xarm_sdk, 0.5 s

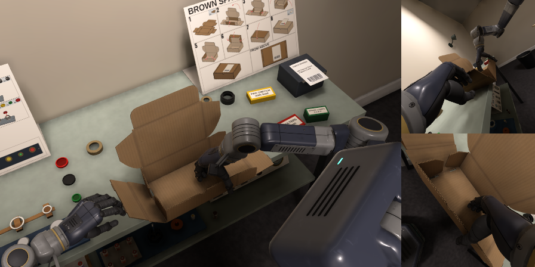R 477 -65 827, -22 -3 -97, 90 39 -21, 86, tips 15 -4 124, 22 98 125, 4 95 124, -12 99 121, -28 98 105. L 488 215 872, 16 -70 -69, -15 68 -72, 21, tips 15 -29 124, 21 -65 126, 4 -65 126, -12 -65 122, -28 -67 109. Base. Camera -47 258 1758, 57 -31 -76, -50 -87 -2
right.set_servo_cartesian([476.8, -65.4, 827.1, -167.6, -3.4, 112.6])
right.set_gripper_position(761)
right.move_thumb(15.2, -4.4, 124.2)
right.move_index(21.7, 97.7, 124.9)
right.move_middle(4.0, 95.5, 124.0)
right.move_ring(-12.4, 98.8, 121.0)
right.move_little(-27.7, 98.5, 105.4)
left.set_servo_cartesian([488.1, 215.3, 872.2, -133.9, 0.0, -167.6])
left.set_gripper_position(182)
left.move_thumb(15.1, -29.3, 124.4)
left.move_index(20.8, -64.8, 125.7)
left.move_middle(3.9, -65.0, 125.7)
left.move_ring(-12.4, -64.9, 121.8)
left.move_little(-27.8, -67.0, 109.1)
base.move(0.0, 0.0, 0.0)

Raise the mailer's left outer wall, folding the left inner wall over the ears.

right.set_servo_cartesian([474.7, -67.2, 811.9, -164.2, -4.1, 112.4])
right.set_gripper_position(850)
right.move_thumb(14.2, -3.1, 125.2)
right.move_index(20.7, 97.7, 124.9)
right.move_middle(4.1, 117.8, 123.2)
right.move_ring(-12.3, 98.8, 121.0)
right.move_little(-27.7, 99.1, 105.4)
left.set_servo_cartesian([507.6, 142.3, 898.4, -135.2, -0.1, -175.7])
left.set_gripper_position(189)
left.move_thumb(15.2, -28.9, 124.4)
left.move_index(20.7, -65.4, 125.3)
left.move_middle(3.9, -65.1, 125.8)
left.move_ring(-12.4, -65.0, 121.8)
left.move_little(-27.8, -66.6, 109.1)
base.move(-0.2, 0.0, 0.0)
